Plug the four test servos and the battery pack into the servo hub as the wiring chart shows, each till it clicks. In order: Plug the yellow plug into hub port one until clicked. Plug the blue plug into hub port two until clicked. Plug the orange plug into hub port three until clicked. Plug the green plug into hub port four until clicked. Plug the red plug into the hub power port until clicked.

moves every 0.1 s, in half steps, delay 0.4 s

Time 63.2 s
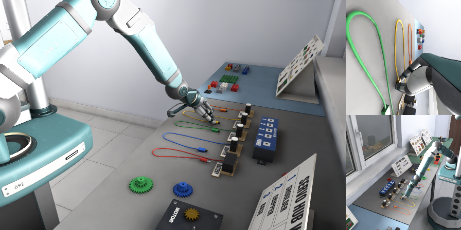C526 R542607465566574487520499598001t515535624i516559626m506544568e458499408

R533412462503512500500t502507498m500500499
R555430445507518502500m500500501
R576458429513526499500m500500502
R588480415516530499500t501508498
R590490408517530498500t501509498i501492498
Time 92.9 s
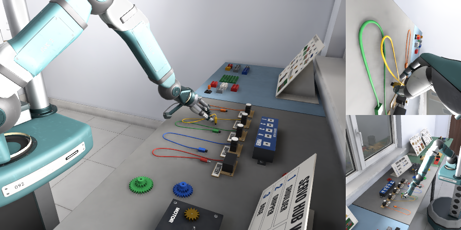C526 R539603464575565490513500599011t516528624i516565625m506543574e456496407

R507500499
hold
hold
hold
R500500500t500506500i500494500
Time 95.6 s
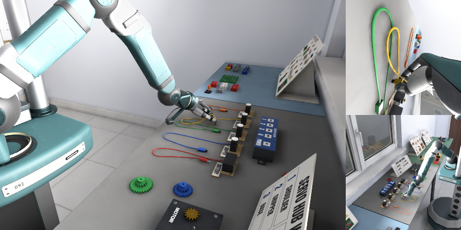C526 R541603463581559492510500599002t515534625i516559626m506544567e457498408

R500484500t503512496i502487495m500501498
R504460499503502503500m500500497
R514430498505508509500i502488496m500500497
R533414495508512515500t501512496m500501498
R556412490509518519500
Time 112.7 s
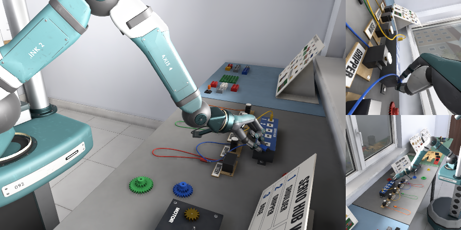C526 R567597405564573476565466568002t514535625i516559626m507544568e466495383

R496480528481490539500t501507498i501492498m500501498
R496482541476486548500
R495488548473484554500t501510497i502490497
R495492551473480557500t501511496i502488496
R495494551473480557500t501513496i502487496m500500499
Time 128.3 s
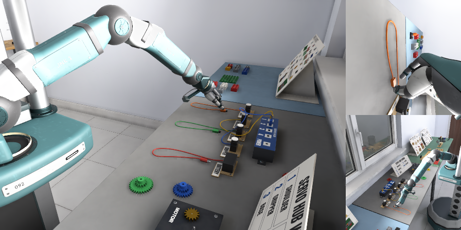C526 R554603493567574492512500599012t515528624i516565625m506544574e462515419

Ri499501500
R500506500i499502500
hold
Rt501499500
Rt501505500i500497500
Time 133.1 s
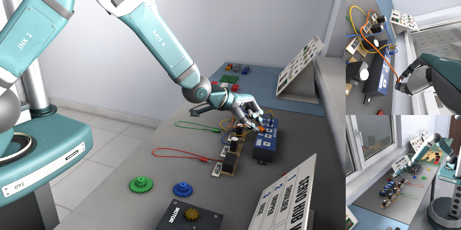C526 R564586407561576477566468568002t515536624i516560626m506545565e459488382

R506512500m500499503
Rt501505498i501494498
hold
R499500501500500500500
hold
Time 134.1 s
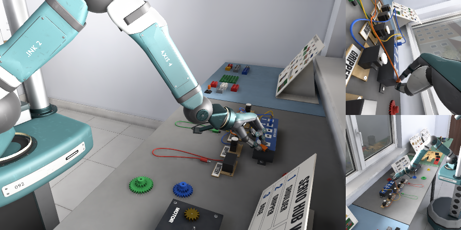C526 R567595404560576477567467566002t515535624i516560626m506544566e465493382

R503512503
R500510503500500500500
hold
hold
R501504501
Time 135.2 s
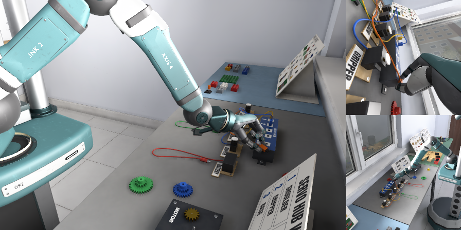C526 R567597405561576477567466566002t514535624i515560626m506544568e466494383

R500500500t502507498i501494498
R500492497i501493498m500500499
R499484499498500504500
R496480514489494521500m500501498
R496480531480488537500
R495484542473484548500t501508498i501493498
R496488547473480554500t501509497i501491497m500500498
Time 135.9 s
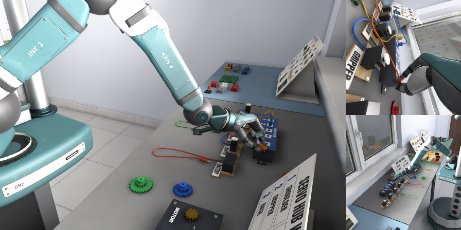C526 R567596405561576477567466566002t515535624i515560626m507544568e465494383

R495492551472478555500t501510497i502490497
R493496552472478555500t501512496i502489496m500500498
R493498552473476554500t501513496i502488496
R495504548476478551500t501514495i502486495
R498518531484486536500m500500499
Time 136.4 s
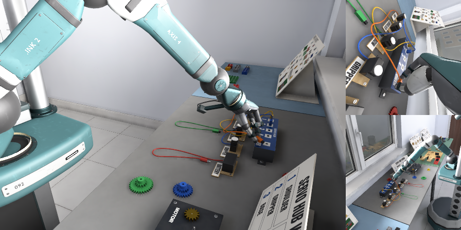C526 R565592412536587467564503577002t516535624i515560626m507545565e462492385

R505528512491494519500t502514496
R511520501t502511497i502489496
R513510496t501507498i501493498
R510500496502498493500t501507498i501494498m500500501
R509496495504494483500
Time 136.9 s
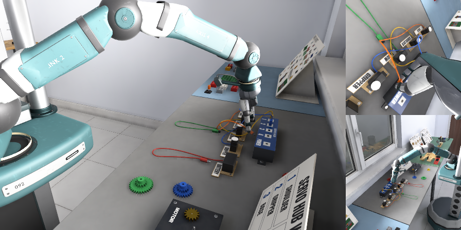C526 R563593424504587451537545581001t515536624i516559626m507545564e474510395

R506492495507490472500m500500502
R502494493507488466500
R499494493508488461500
R499496493508488461500
R498496491508490461500
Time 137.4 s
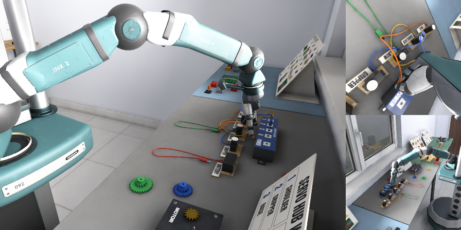C526 R566596423508587451536544582002t516535624i516560626m507545564e475512395

R498498491506492459500t500507498
R500498492506492459500
R500500492506494459500t500508498i501492498
R502502490508496461500t500509497i501490497m500500499
R503502489506498462500t500511497i501489497
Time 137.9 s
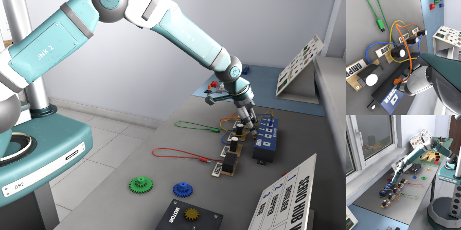C526 R567594422545580460539523589002t516535624i516560625m507545565e465496390

R508502490504498472500t501512496i502488496m500500498
R507502493502498482500t501513496i503486496
R503490497t500511496i502488496
R504478504t501513496i502487496
R527476524504500504500i502486495
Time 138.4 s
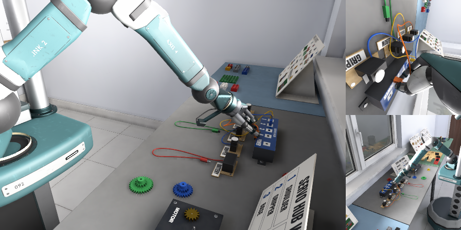C526 R568594420571562467540504592002t516536624i516560626m507545564e464494389

R552484542505500512500t500510497i501490497
R560494551504500513500t500506498i500493498
R553498549505500512500t500508498i500492498m500500501
R534502537t501509497i501490497
R514506522t501511497i502488496m500501500
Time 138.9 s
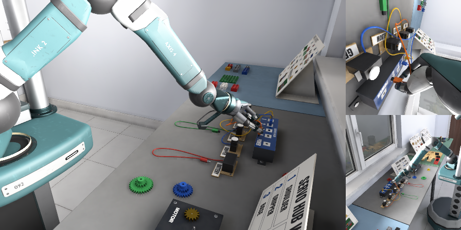C526 R572590421575558468539499592001t515536624i516559626m507545563e464495390

R502504511t501510497i502490496
Rt500507498i501492498
R499500501t501507498i501493498m500499501
hold
R499500499501500499500m500499502
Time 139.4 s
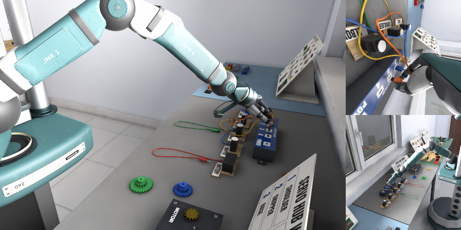C526 R583590432570565470540500592002t515536624i516560626m507545563e470503394

R500502497507504493500
R499502496513506488500
R497506494516506485500
R497504494516506485500
R499504496510504491500
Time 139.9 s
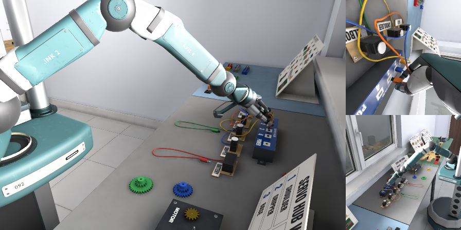C526 R583591432570565470540500592002t515535624i516560626m507544564e470503394

hold
hold
hold
hold
R500500500
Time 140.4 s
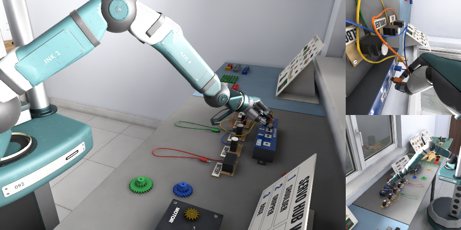C526 R583591431576560475543483589002t515535624i516560626m507544565e470504394

R500502500
R500504500
R500504500
R500504500
R499506501
R499508501
R499508501t501509498i501491497
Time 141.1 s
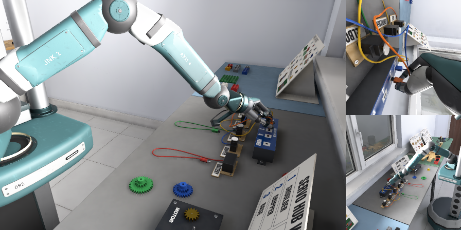C526 R583592431576560475543483589002t515535624i516560626m507544565e471504394

R499508501t502510497i502489497m500500499
Rt502511497i502488496
Rt503512496i502487496m500501498
Rt503513496i502486495
Rt503514496i502485495
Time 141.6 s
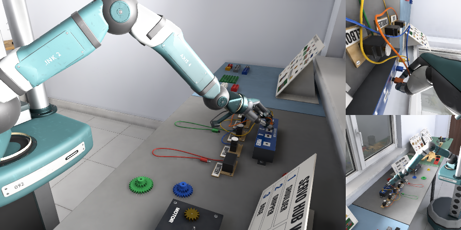C526 R583593431576560475543483589001t514536624i515560626m507544565e471505394

Rt503516495i503483494
R497508500t504517494i503482493
R496510498t504518494i503481493
R496512498
hold
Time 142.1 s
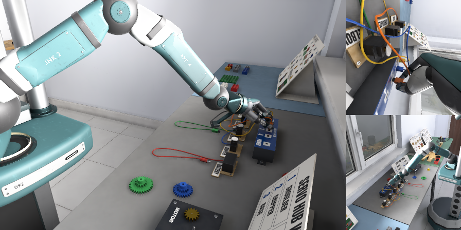C526 R583593432576560475543483589001t513537624i515560626m507545563e471505394

R497512500
hold
hold
R497514500
R499516501
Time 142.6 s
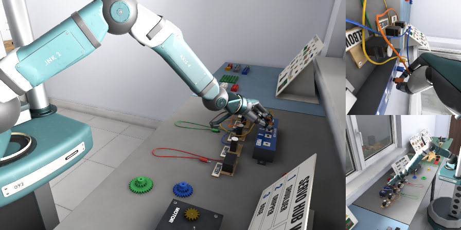C526 R582593431576559475543483589000t512537624i515560626m507545563e471505394

hold
hold
hold
R496516496t506520492i504477491
R496520493t507526489i506471487
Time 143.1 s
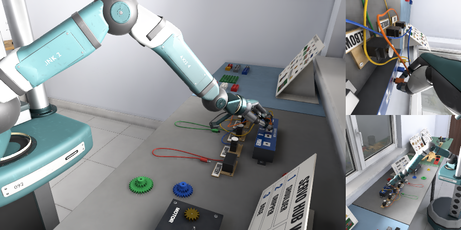C526 R582594432577559475542482589000t511538624i515560626m507545563e471505394

R496524493t507527488i506470486
R497526494
hold
R497518494
hold
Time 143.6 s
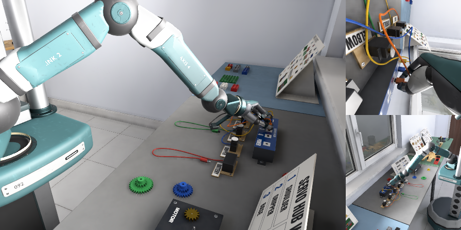C526 R582594431577559475542482589000t510539623i515561626m507545563e471505394

hold
R499506499
R501498501
R503494503
R503494500499500501500
R503494500t507520492i504475490
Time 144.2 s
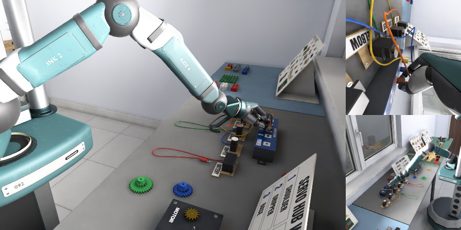C526 R582596431577559475543482589000t509540623i515562626m507545563e472506394

Rt506513496i503483494m500500499
R500504500t505515495i502481493
R497512500t504518493i499478491
R497512500t504516494i501481493
Rt506519493i504478492
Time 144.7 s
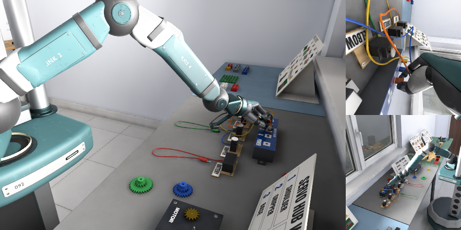C526 R583594431576560475543483589000t513538624i520560626m507545563e471505394

Rt507521492i505476490m500500501
R499508499t507524490i503473488
Rt507526489i503471486
Rt508528488i506470486
Rt508527488
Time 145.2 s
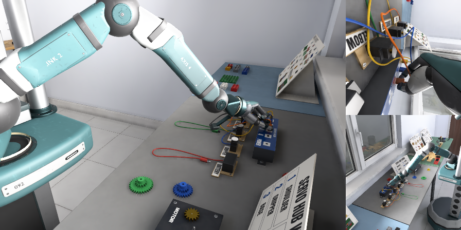C526 R582595432576560475542483589000t511538624i519560626m507545562e472506394

R500502500t507520492i504477490m500500502
R501496499t506505498i501491496m499499504
R501496499t505495500i500501499m499497508
Rt505494501i500502500m499499509
Rt505495501i500502500m500500507
R500498500m500502505
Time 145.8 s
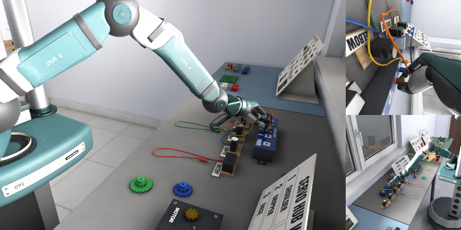C526 R582595432576560475543483589000t510538624i515560626m507545563e472506394

Rt500499500m500501504
Rm500500504
hold
R500496500t499497500i499502500m500500501
R500486500
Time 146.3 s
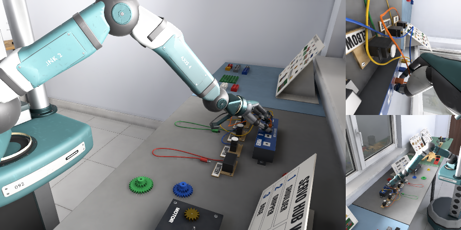C526 R583595432576560475543484589007t516531625i516562626m506544574e471506394

R496468501t500498500
R490446504i500501500m500500498
R467440511500498506500
R432456523498494513500
R408474535496492517500
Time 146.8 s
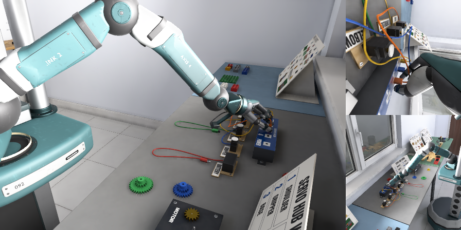C526 R583593432576560475543483589009t515529624i515564625m506544577e471505394

R395488541498490521500
R390496543496490522500
R387500542496488522500
R395512541495488521500
R410530538495490518500
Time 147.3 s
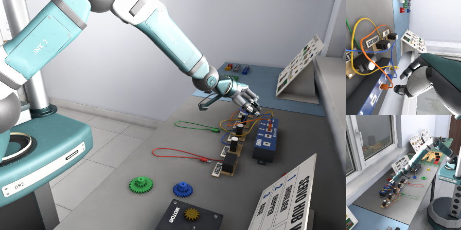C526 R569582437572565477540487591010t515529624i515564625m506544575e460492393

R442550528496494514500
R477568516497498508500
R498570507498500504500
R506560503
R504538502
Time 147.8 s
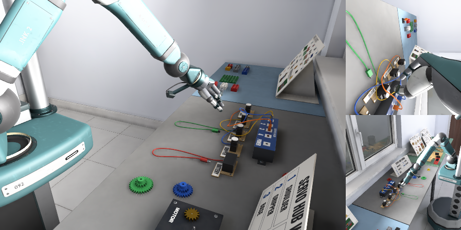C526 R541584447562577481532498595010t515529624i515564625m506544575e447483395

R503516500
hold
hold
R496510498498494489500
R493520495495488480500
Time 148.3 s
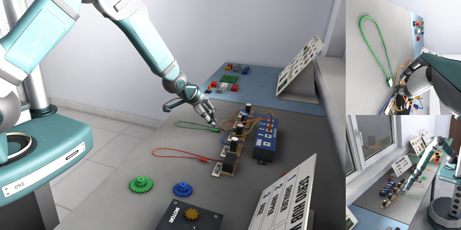C526 R539600449559579481531500595010t515529624i515564625m506544575e454490400

R494524497494488481500
R496522498496492487500
R499520499
R500516500
R500512500
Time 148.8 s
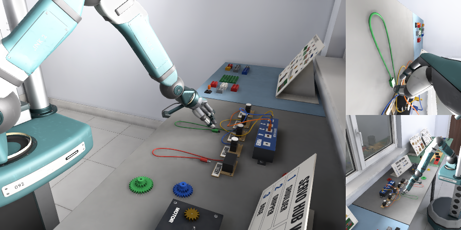C526 R539602449565574482527500596010t515529624i515564625m506544575e455491401

R500510500
R500506500
Ri500501500
hold
hold
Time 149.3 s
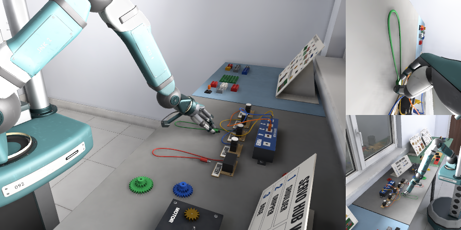C526 R539607449570570484523500597010t515529624i515564625m506544575e457494403

Rt501505500i501496500
hold
Rt501505500i501495500
Rt501505500i501494500
Rt501505500i501494500
Rt501505500i501493500
Rt501502499i501495498m500500499
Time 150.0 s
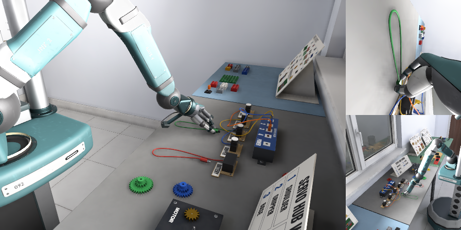C526 R539607449570569484523499597006t514532624i515563626m506544575e457494403

Rt501506498i502491497m500500498
Rt501510496i502488495m500500497
R499506496499500501500t501511497i502487496m500500497
Ri502487496m500500497
Rt501510497m500500497
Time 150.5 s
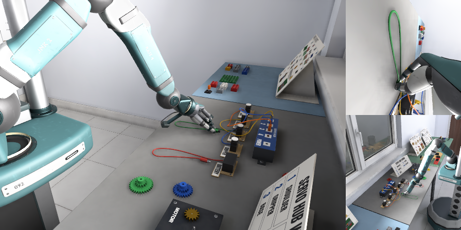C526 R538607449570569484523499597003t515535625i515561627m506544575e457494403

Rm500500497
Rm500500497
hold
R499500499m500500497
R496488498
R494462497
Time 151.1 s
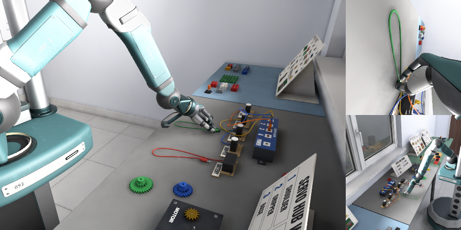C526 R539607449570569484523499597001t515536624i515561626m506544569e457494403

R492432494t501507498i501491497m500500497
R497410484501502499500t501504498i501494498
R506402468503508500500t501506498m500500499
R524416446508516500500t501506498m500500501
R551448422516526499500t501508498m500500502
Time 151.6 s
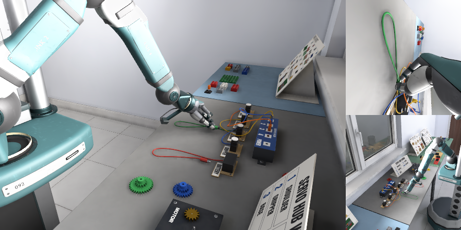C526 R538602449570570484523500597001t515535624i516559626m506544566e455492401

R570476404523534498500t501506499i501495499
R576490396524536497500t501507499i501494499
R569500394524534494500t501508498i501493498
R562514396524534494500i501491497m500500499
R553528404522530494500t501509497i501490497m500500498
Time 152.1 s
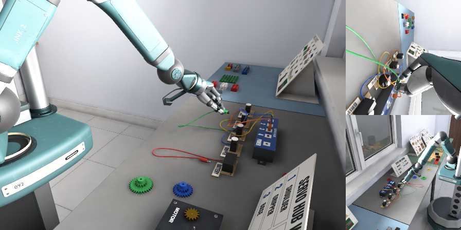C526 R544582435568571480537491592002t515535624i516559626m507544565e446481391

R542540419519524494500t502511497i502490497
R533544444512516495500t502512496i502489496m500501498
R526542472506508497500
R520536493t502510497i501491497
R514528501t501506498i500494498
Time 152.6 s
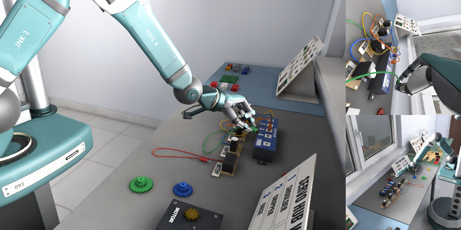C526 R562586407563574476563469571002t515535624i516559626m507544564e458486382

R507518502t501505499i500495499m500499501
Rm500499502
R501502501m500499503
hold
hold
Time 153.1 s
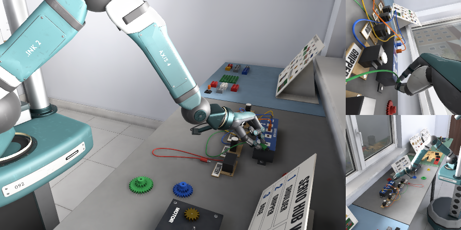C526 R567595404563574476565466568003t515535624i516559626m507545563e465493383

hold
R500502500i501495498m500500501
R501504501
R503506503m500500501
R501506504m500500501
R500508503
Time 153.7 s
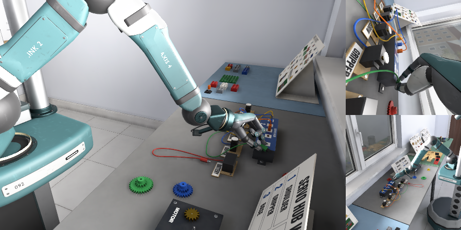C526 R567595404563573476565466568002t515534625i515560626m507544566e465493383

R501512504
R501512504500500500500
R500510503
hold
Rt504505498
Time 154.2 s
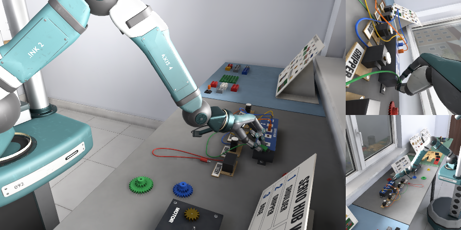C526 R567597405564573476565466568002t514535625i516560625m507544568e466495383

hold
hold
R500504500
R500500500
R500500500
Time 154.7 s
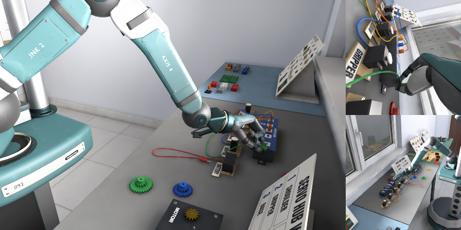C526 R567597405564573476565465568002t514534624i516559625m507544568e466495383

hold
hold
Rt502510498i501492498
R499498499t503514496i502488497m500500499
R497492497t503515495i502487496m500500497
R497484497498500504500t503512496i502488496
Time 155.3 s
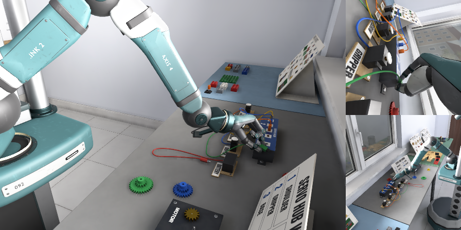C526 R567597405564573476565466568003t515534624i516559625m507544568e466495383

R498480510491496519500t502508498i501492498m500500497
R496480525481490536500t501506498i501494498
R495484539478486547500t501507498i501493498
R495490545475484553500t500509497i501491497
R495492548475482553500t500511497i501490497
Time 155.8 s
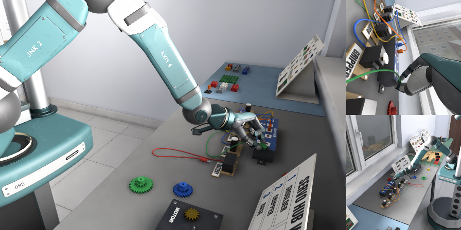C526 R567595405561575475566469569001t516535624i516559626m507544565e465493383

R495494548475482553500t501512496i502489496m500501499
R495496548475480555500t501513496i502488496
R496500547475480553500t502514495i502486495
R498510537482484540500
R503522521487490528500
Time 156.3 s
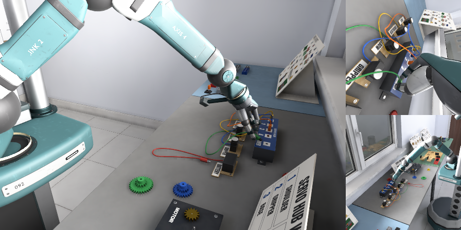C526 R564592415529588463558515580002t516535624i516559626m507544564e463492386

R510524508494496514500
R511520501498500504500t501512496i502488496
R510506496t500508498i501492498
R512498495502498496500t500506498i501494498
R509496495504494483500m500499501
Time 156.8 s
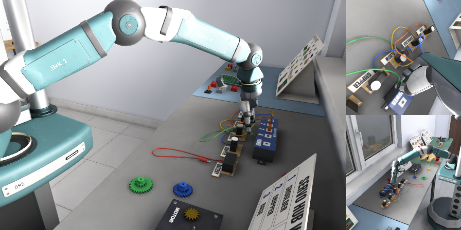C526 R564595424502586449535547581002t516536624i516559626m507545563e476514395

R505494493507490469500t500508498i501493498
R500490492508488464500t500507498m500499502
R498492491506488462500t500508498
R499496493506488462500t500507498
R499496493506490462500
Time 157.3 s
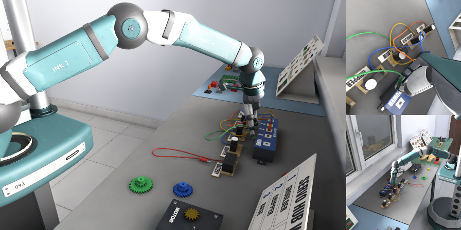C526 R567596423511587451536542583002t516535624i516559626m507545563e476513395

R499498493508492461500
R500500492508494461500
R502502490506494462500
R502504490506496462500t500506499i501492498
R505502490506496462500
